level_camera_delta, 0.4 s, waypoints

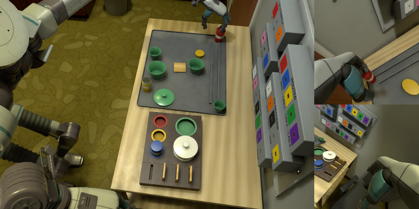R -135 739 146, 0 100 0, 99 0 -12, 119, tips 21 -14 152, 30 130 154, 6 130 155. L 287 961 1095, 0 100 0, -99 0 13, 64, tips 22 -16 153, 33 -100 155, 9 -100 154. Base. Camera 1060, 0 84 54, 100 1 0

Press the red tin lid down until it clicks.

R500500500 L500517500500500501501t500500500i500500500m500500500 B500500500
